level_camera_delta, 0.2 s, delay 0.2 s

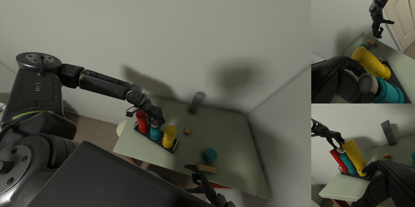R 138 574 25, -92 34 21, 22 0 98, 77, tips 13 -6 105, 20 84 105, 5 84 105, -8 34 55, -18 32 50. L -2 495 262, 0 100 0, -95 0 32, 37, tips 13 -14 104, 20 -64 105, 5 -65 105, -8 -35 47, -18 -35 43. Base. Head 23 52. Camera 676, 0 78 62, 100 0 0

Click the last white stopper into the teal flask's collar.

Rt500499500i500500500m500500500r500501499l500500500 L500506501500501501485t501482496i499509499m500509498r500500500l500500500 B500500500
